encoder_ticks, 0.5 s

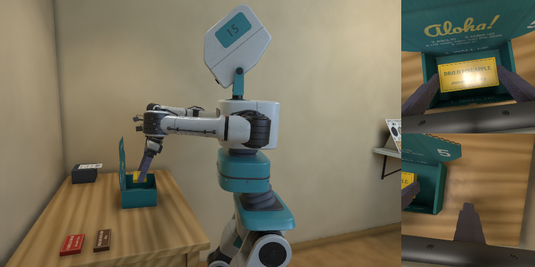R joints 84 56 -77 103 -97 89 -148, 504 -275 141, 17 4 -98, 25 -97 0, 0. L joints 92 -6 -96 81 71 -89 103, 483 -86 109, 36 10 -93, 25 -97 0, 119. Torso joints 347. Base. Camera 211 947 468, 0 -99 -16, -100 -1 2
3001,2682,1167,3216,939,3066,360,0,3091,1975,957,2971,2857,1033,3224,119,347,0,0,2048

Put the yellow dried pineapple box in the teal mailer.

2996,2681,1176,3215,937,3071,359,0,3034,1963,892,2948,2813,1096,3244,118,345,0,0,2048
